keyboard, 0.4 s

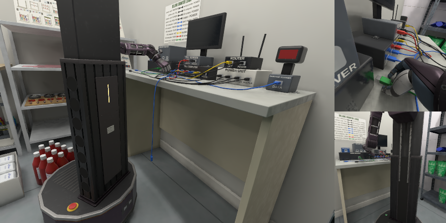R 15 76 1128, 43 85 32, 59 0 -81, 14, tips 13 21 105, 13 58 105, 5 36 62, -8 34 55, -18 33 50. Base. Camera 939, 2 31 95, 100 -6 0

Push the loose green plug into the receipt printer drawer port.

> x9 thumb 0 5 0 index 0 -6 0
